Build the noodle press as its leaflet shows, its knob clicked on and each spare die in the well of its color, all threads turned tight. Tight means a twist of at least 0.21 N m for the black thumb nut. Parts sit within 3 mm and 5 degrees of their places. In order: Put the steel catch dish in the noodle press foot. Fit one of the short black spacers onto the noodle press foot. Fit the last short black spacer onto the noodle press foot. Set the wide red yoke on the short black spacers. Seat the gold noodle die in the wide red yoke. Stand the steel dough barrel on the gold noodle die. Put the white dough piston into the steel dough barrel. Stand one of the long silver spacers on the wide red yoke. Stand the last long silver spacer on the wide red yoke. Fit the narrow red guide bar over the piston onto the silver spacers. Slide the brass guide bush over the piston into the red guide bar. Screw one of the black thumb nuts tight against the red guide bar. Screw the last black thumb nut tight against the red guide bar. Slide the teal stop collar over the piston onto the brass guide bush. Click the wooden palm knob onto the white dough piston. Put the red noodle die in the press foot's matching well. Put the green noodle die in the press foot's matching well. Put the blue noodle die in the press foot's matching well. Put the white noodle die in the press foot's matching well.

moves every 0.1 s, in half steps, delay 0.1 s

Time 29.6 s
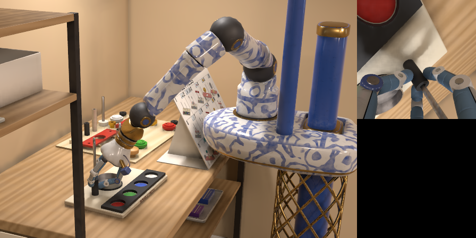C519 R443667604446584504416446506018t500486645i517510648m485509647e534557611

Rt500496501i502501500m497501500
Rt500492500i506503499m495503499
Rt500489501i506504499m494503500
Rt500490501i504503499
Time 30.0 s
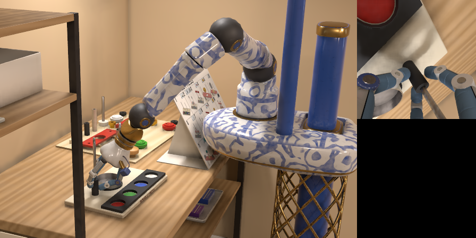C519 R442668604446584504416446506027t500479646i520511648m482511647e534558611

Rt500496500i502501499
R501496501
R510484501t500502500m499500500
R520466500
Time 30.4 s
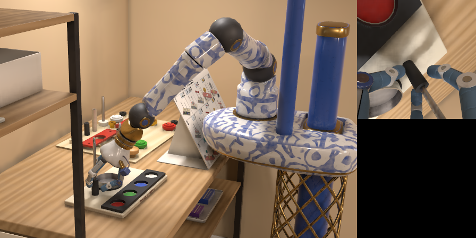C519 R443667604446584504416446506036t500473646i523513647m478513647e534558611

R534442499501498499500
R545422502504494496500t500502500i498499500m501499500
R550410512504494493500t500503499i496498499m505497498
R548408522504496493500t500501500i499499500m501499500
